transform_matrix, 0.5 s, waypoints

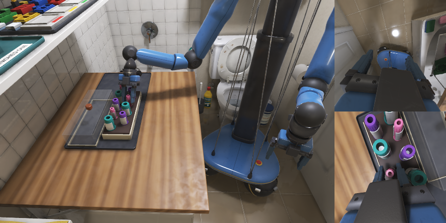R 478 -563 83, 48 12 -87, 23 -97 0, 35. L 510 149 55, 0 0 -100, 0 -100 0, 94. Camera 1078 -10 683, -66 -37 -66, -46 89 -4
right matrix: 0.843 0.233 0.485 0.478 0.201 -0.973 0.118 -0.563 0.499 -0.002 -0.867 0.083; gripper: 0.035
left matrix: 1.000 0.000 0.000 0.510 0.000 -1.000 0.000 0.149 0.000 0.000 -1.000 0.055; gripper: 0.094

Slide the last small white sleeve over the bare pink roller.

right matrix: 0.814 -0.346 0.467 0.478 -0.302 -0.938 -0.169 -0.566 0.497 -0.003 -0.868 0.087
left matrix: 1.000 0.001 0.000 0.510 0.001 -1.000 0.000 0.150 0.000 0.000 -1.000 0.055
